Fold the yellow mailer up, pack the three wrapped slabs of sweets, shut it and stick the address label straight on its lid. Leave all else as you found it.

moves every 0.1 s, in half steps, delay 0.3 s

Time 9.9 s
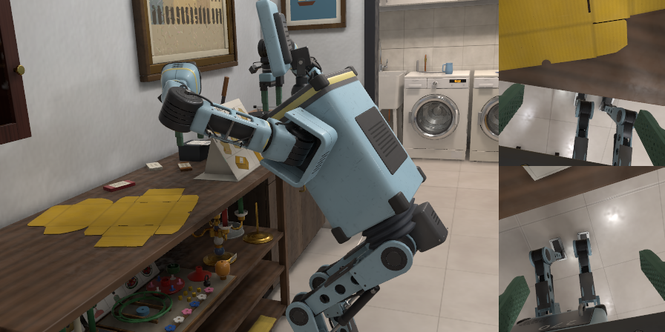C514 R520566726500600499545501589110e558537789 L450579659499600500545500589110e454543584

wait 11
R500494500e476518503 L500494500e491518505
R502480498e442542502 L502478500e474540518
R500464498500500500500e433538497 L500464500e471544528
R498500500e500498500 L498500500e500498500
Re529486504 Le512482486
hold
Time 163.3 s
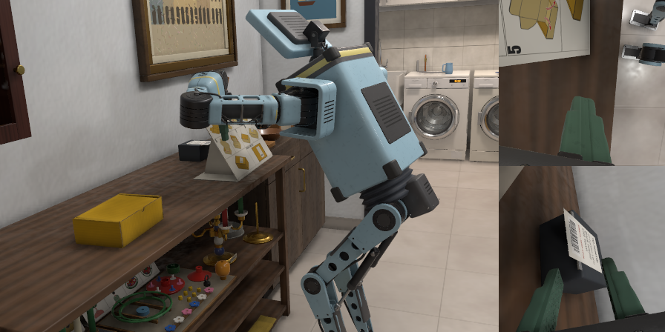C514 R465607834411521460472405513040e580557840 L474590715508599511582500443000e458551634

R448538451510500520494
R442532453506500515500
R448510473502500506482
R468498486
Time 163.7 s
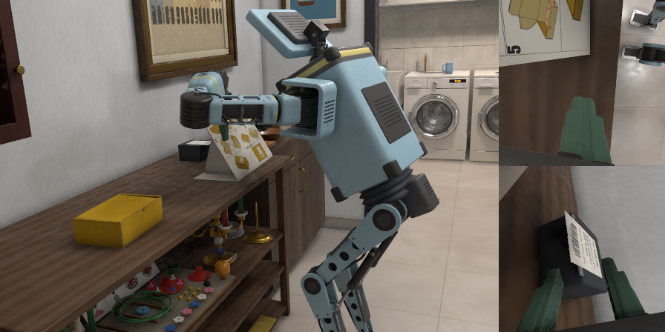C514 R461610830410518461476403510040e578560839 L475590715508599511582500443000e458551634

hold
hold
R500500500500502500484
hold
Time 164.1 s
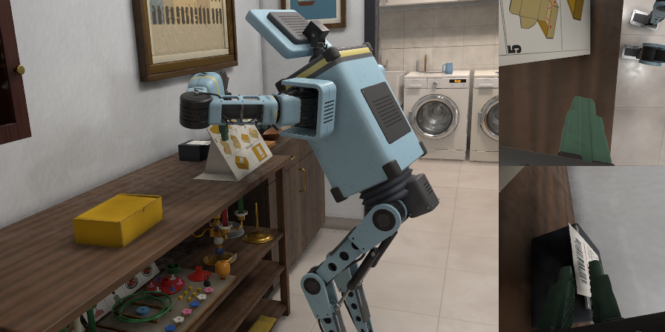C514 R452612825409514461481402508016e570568835 L474590715508599511582500443000e458551634

hold
hold
R500502500
R500492500
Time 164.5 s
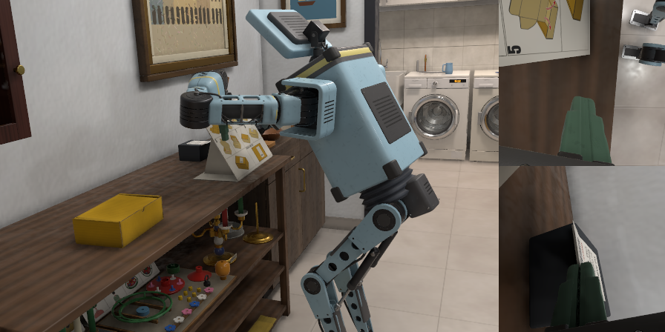C514 R452611825409514462482402509000e570568835 L474590715508599511582500443000e458551634

R501476502
R506448515
R516432533
R533438555501504502500
R548456574502508503500
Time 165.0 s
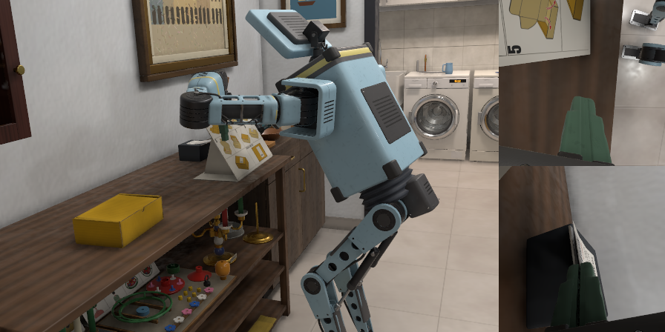C514 R452609825409514462481402509000e570566836 L474590715508599511582500443000e458551634

R558472584502510503500
R563476588501512504500
R566482585502512503500
R569482581504512505500
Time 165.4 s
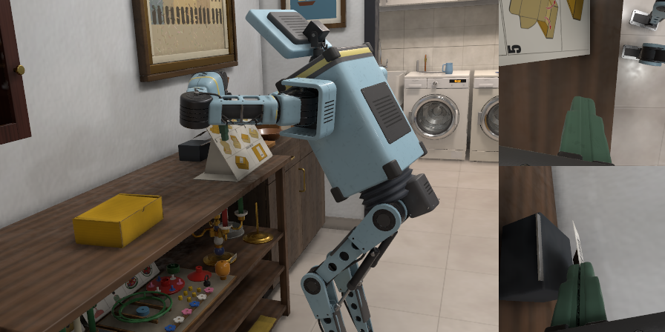C514 R459597836407514465482402508000e578557839 L474590715508599511582500443000e458551634

R580488566505512506500
R593496547504510509500
R598506516505508511500
R601514489507504510500
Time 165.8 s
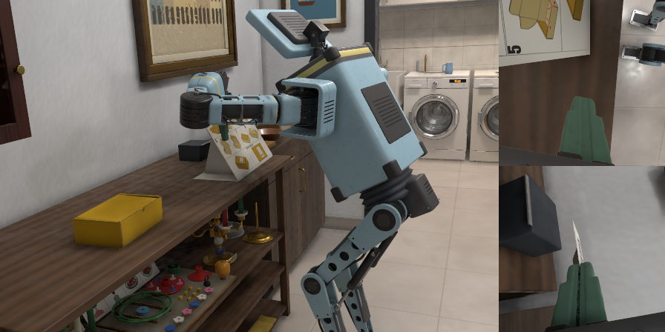C514 R473593854404511473486401508000e591554843 L474590715508599511582500443000e458551634

R599518470507502510500
R595520461508500511500
R596522458508500511500
R596522458507502510500
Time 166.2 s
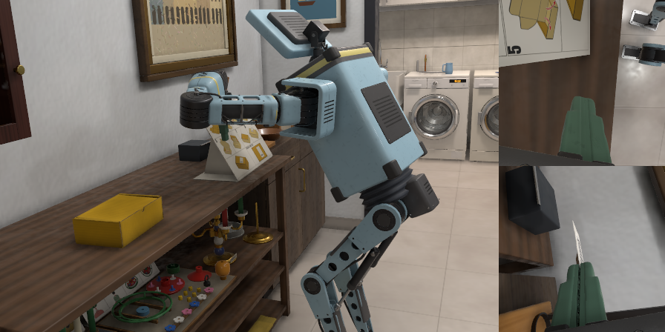C514 R494594859402505480494400504000e613557845 L474590715508599511582500443000e458551634

R596522458507502510500
R594522457508500511500
R596524458507500510500
R597524457507500510500
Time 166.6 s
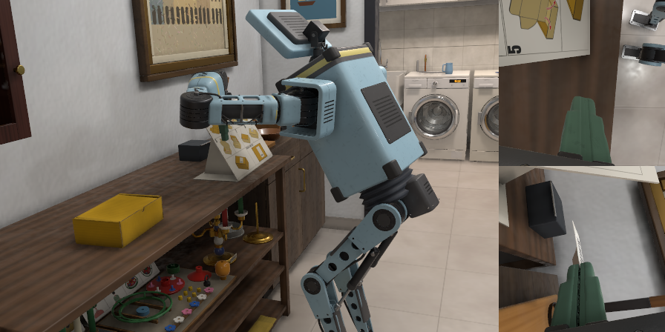C514 R515598851402499482501400498000e633561841 L474590715508599511582500443000e458551634

R596522458508500511500
R596522458507500513500
R596522458505502511500
R588520461507502510500
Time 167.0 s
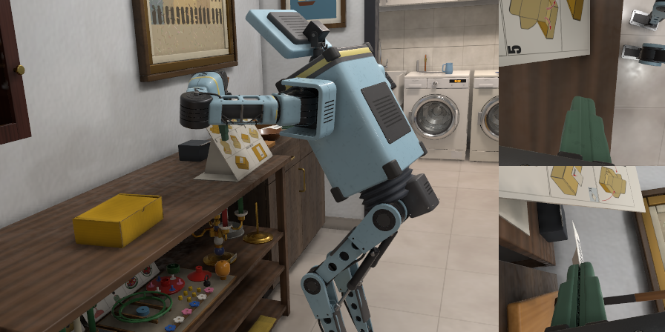C514 R536603842402493484509401493000e650561833 L474590715508599511582500443000e458551634

R557514476
R519506492
R500502500
hold
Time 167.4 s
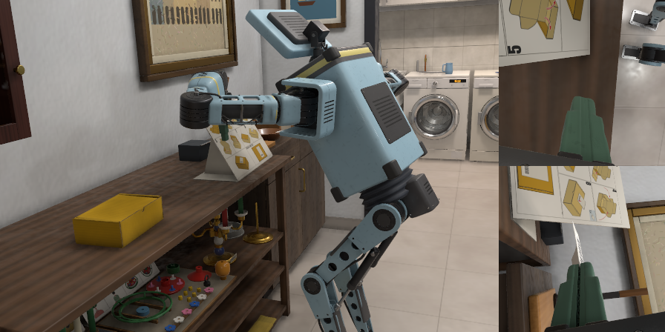C514 R556608833402485485517402487000e660559826 L474590715508599511582500443000e458551634

hold
hold
hold
B499503501
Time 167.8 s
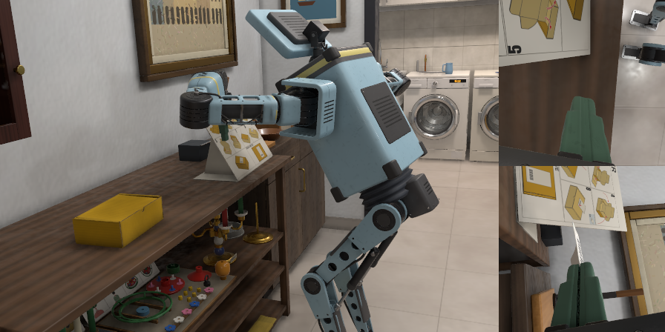C514 R559608832402485485517402486000e661558825 L474590715508599511582500443000e458551634

B498506501
B497510502
B496513502
B495516503
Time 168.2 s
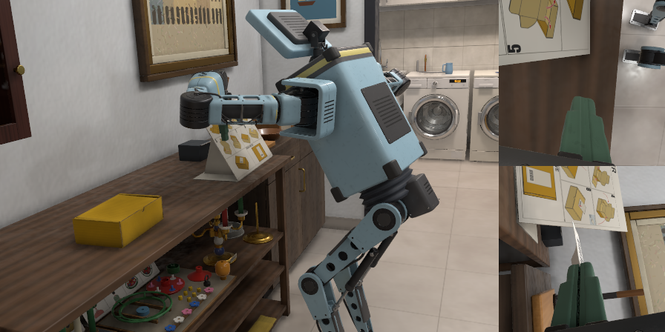C514 R558608832402485485517402487000e661558825 L474590714508599511582500443000e458551633

B494519504
B493522504
B492525504
B492527505
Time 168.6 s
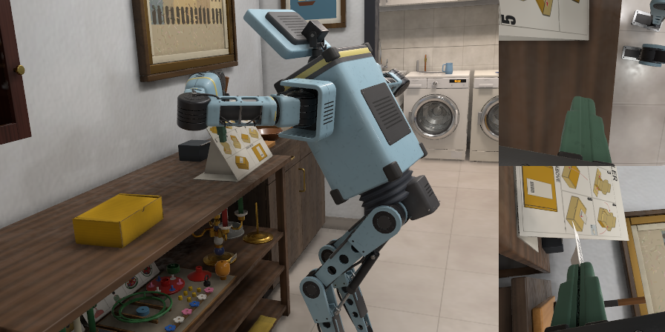C514 R555608825403485484517402487000e658558820 L472590707508599511583500444000e457551627

B491529506
B490532506
B489534506
B489535507
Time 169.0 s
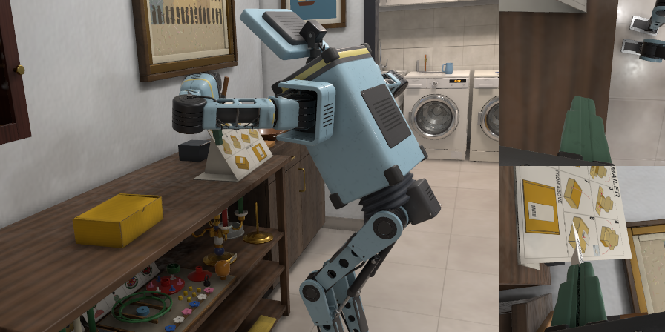C514 R551608814403485482518402487000e654558811 L469590695508599511584500445000e455551615

B488537507
R500500500 B488538507
B488538507
B488539508
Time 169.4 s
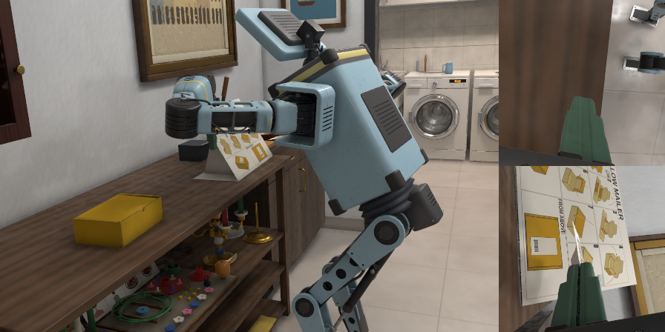C514 R544608798403485481518402487000e648558798 L465590677508599512585500447000e453551598

B487540508
B487540508
B488539507
B488538507
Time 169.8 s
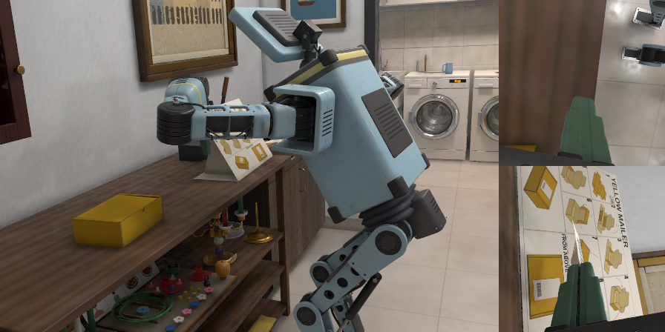C514 R537608780404485478518402488000e641558782 L461590658507599512586500449000e451551578

B488537507
B488537507
B489536507
B490534506
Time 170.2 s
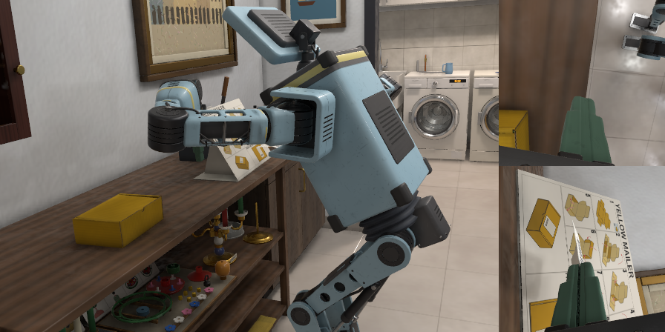C514 R531608762404485476518402488000e634558766 L457590638507599512587500451000e449551558

B490532506
B490530506
B491527505
B492525505
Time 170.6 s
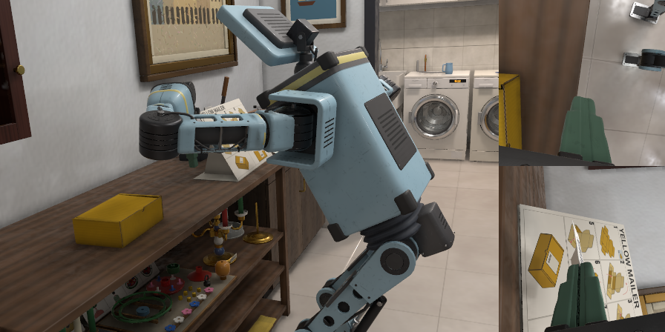C514 R525608745405485474519402488000e629558751 L454590620507599512588500452000e447551539

B493522504
B494520504
B495517503
B496513503
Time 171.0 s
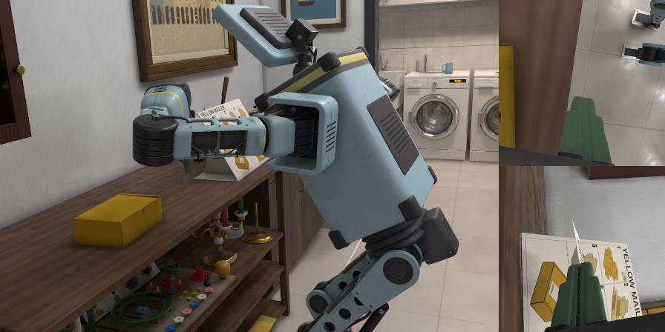C514 R522608733405485473519402489000e625558740 L453590606507599512589500454000e447551525

B497510502
B498507501
hold
hold
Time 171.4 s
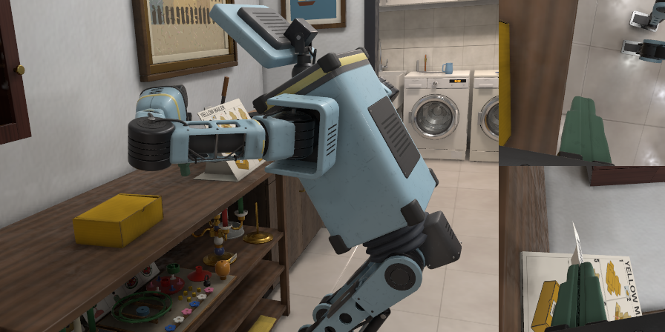C514 R519608725405485472519402489000e622558732 L451590597507599512589500455000e446551515

hold
R473490453499498498500
R446476404497494495500
R434472381497494495500
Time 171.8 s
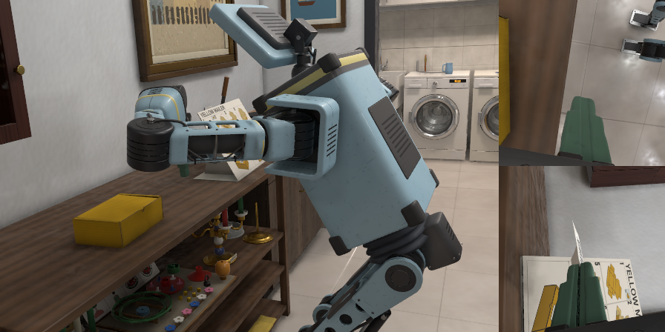C514 R519608724405485472519402489000e622558731 L451590596506599512589500455000e446551514

R433474384499494494500
R429478388497494495500
R420480393497494495500 L493500504
R412484400497494495500 L454502516500496500500
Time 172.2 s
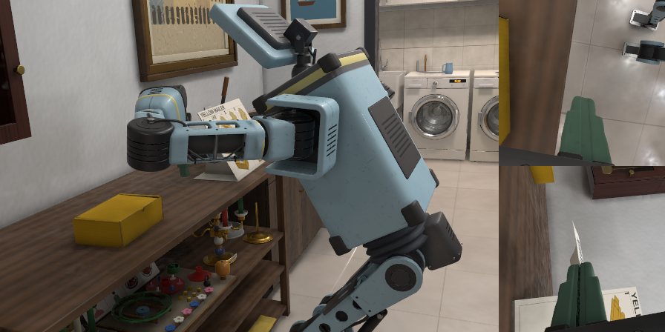C514 R508604705406487469516402491000e618559733 L451590596506599512589500455000e446551514

R406488405497494495500 L411504529500494500500
R401492408498494496500e354538519 L391506538500494500500
R400492411498496496500e347530507 L391506538500494500500
R401492412500496496500e345522490 L393504537501492502500
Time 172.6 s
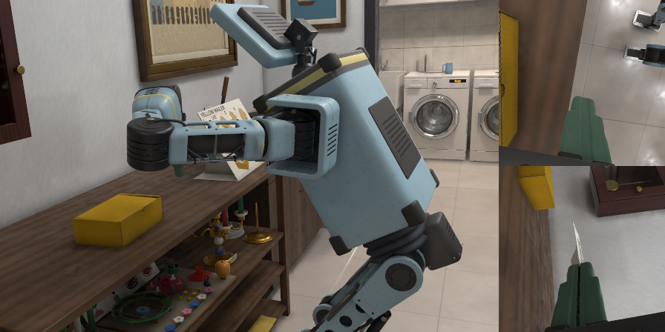C514 R491600683407490466513401494000e599565740 L445590599506599512590500456000e446551515

R401492412499496494500e351516476 L391504538501492502500
R399492413497496495500e355510462 L389506539501492502500
R400492415498498496500e364506453 L391504538499492503500
R407492420498498496500e380502446 L399504536499494503500
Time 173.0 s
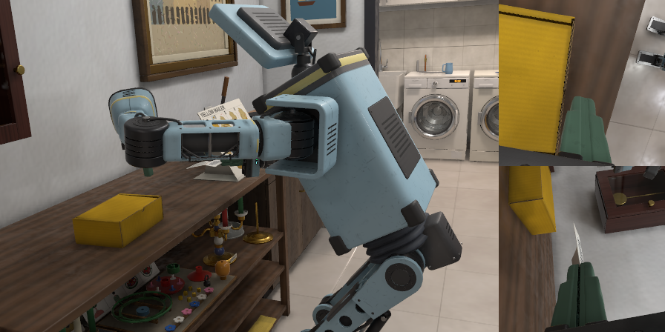C514 R469598663408493462510401495000e567572742 L421591607506599513592499461000e442552526

R416490427498498496500e398496446 L407502534501494502500
R414492428498498496500e407496441 L430502526
R407492423498496496500e409496431 L466502513
R400492415498496496500e409492419 L490498503
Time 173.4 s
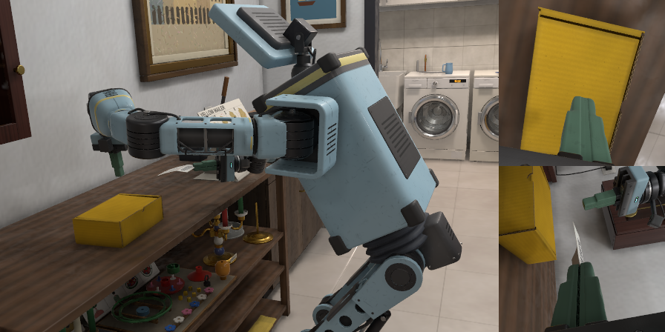C514 R449597645409495459506400498000e538574732 L399592615506599513594499466000e440551543

R398494412499496494500e413494410
R413504422e432502416
R431518439499500498500e451516426
R450532457e471528441
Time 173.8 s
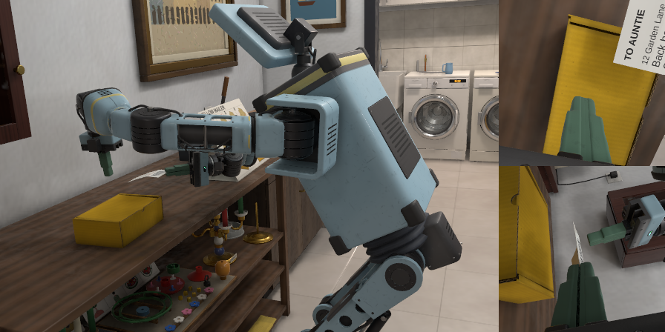C514 R429595627410497456504400499000e518573717 L392592617505599513594499467000e440550553

R461542464e478534446
R471532475
R487518489
hold
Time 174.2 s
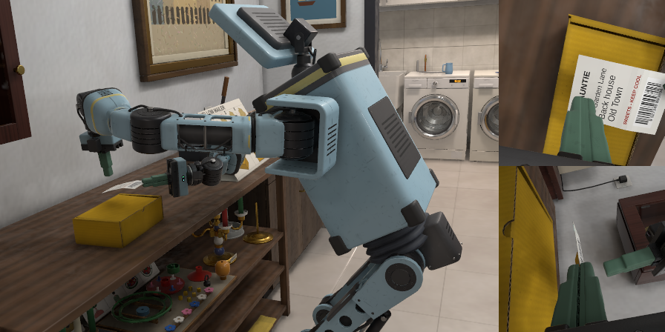C514 R416600614411498455502400500000e507576701 L392592617505599513594500467000e440550553

hold
hold
R500504504500502500500
R505508509 L500506500
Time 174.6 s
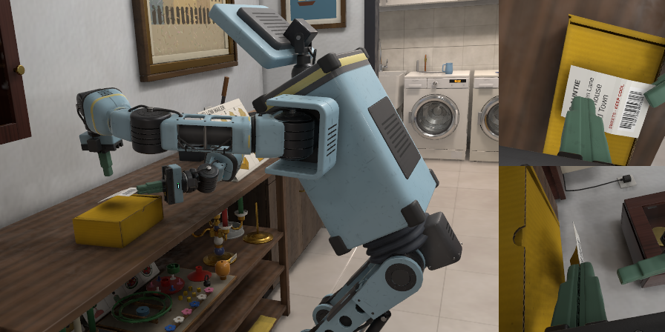C514 R413603611410498456502400500000e505580696 L392592617505599513594500467000e440550553

R504514507500502500500 L501528502
R502514504 L500552504
R500510500499500498500 L500566504
R500508500498500496500 L500562504
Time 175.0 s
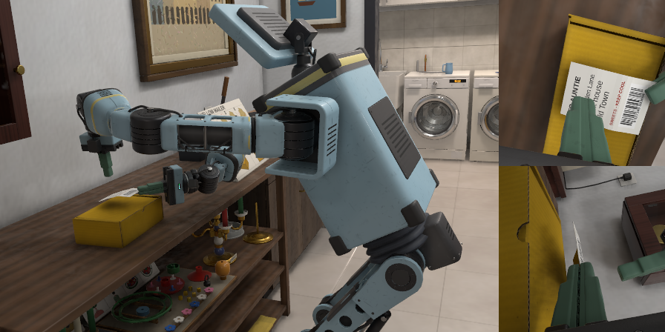C514 R414604612410498457502400500000e505581696 L392593617505599513594500467000e440550553

R502508499496500488500 L501538502e498512501
R504510498493500479500 L500514500
R504508500490500473500 L500516500
R504508500490500473500 L502534499
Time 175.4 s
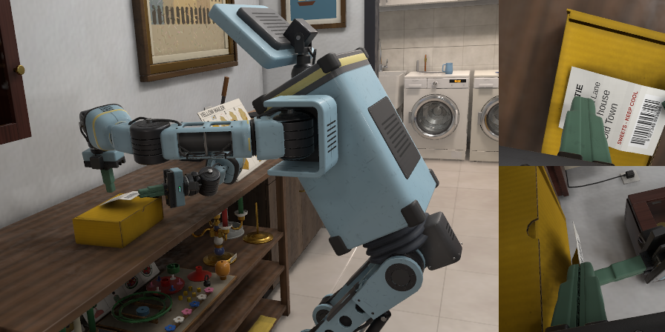C514 R414607612410500457500400501000e506582696 L392606618505599513594499467000e440557552

R502506499493500483500 L500538500
L498532501
L500522500
L500516500
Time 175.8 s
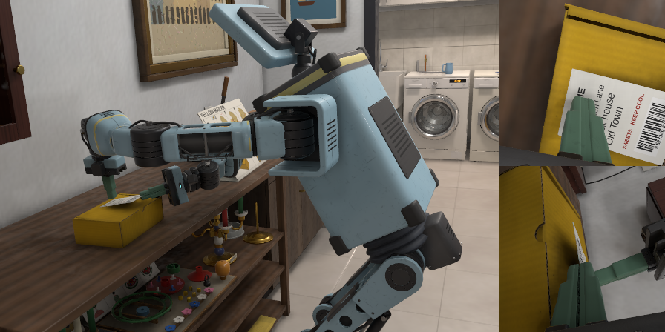C514 R415608612411513456482402507000e505578697 L392611618505599513594500467000e440559552

hold
L500518500
hold
hold
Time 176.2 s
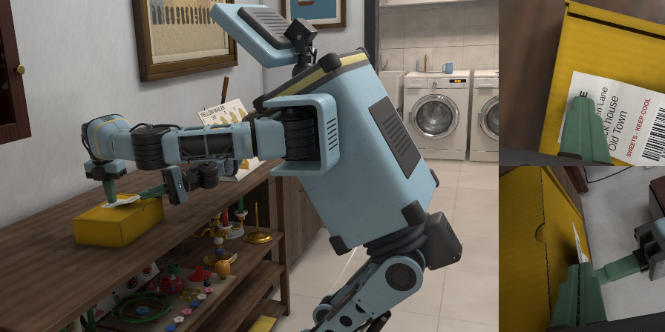C514 R414608612411514456481402508000e505577697 L392613618504599513594500467000e440561552

R500496500500500500512 L500516500
R500494500
R504494498
R507496501 L500516500500502500500
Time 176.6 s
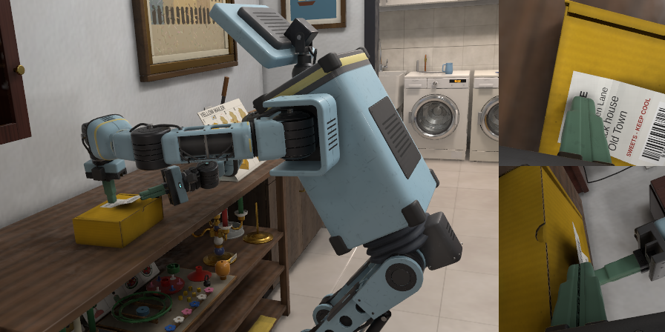C514 R414608612411514456481402508000e505577697 L392613618504599513594500467000e440561552

R523494506
R541492517500500500513e513482532 L500514500
R554484541 L500506500
R557476565500500500516 L504496500
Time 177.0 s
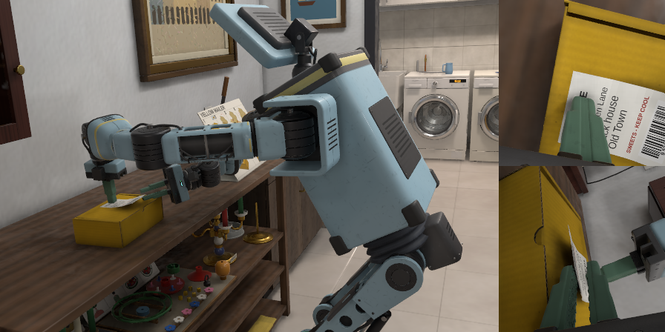C514 R416607612411514456481402508012e505576698 L392613618504599513594501466000e440561552

R559466580 L521482493
R561458583500500500521e562460582 L540474485
R561452583e569454579 L543490484
R555456577e571458569 L535514488
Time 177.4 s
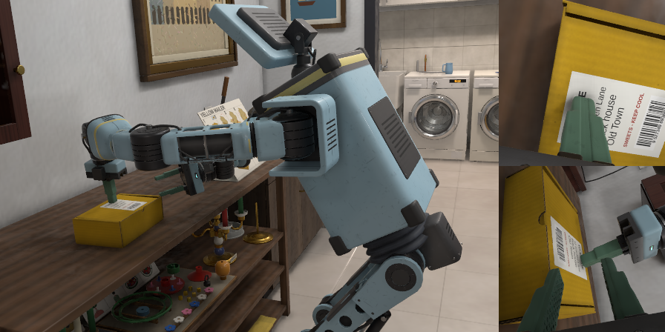C514 R428603622411514457481402507042e511572709 L393613618505599513594500466000e440561552

R533472548e547474541 L520528494
R511490517e520494516 L507528496
Re503502501 L499518498
R497502499 L497514499
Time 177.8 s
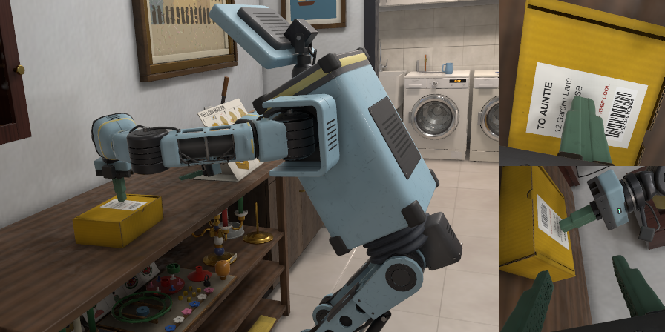C514 R440594639411514457481402507060e525563725 L401612615504599513594501466000e440560543

hold
hold
L499504498
L501494497
